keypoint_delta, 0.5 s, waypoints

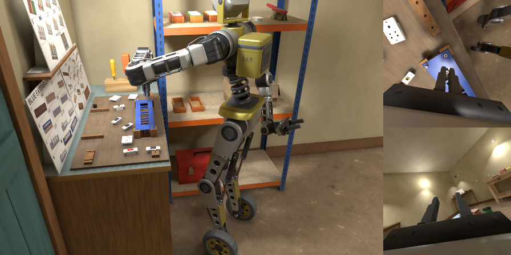R 568 723 1397, 64 -49 -59, -56 22 -80, 40. L -235 567 1436, 0 100 1, 81 1 -58, 8. Base. Camera 1504, 0 47 88, 100 1 0

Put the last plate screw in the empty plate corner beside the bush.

R500500500 L497501314494500504507500495 B500500500
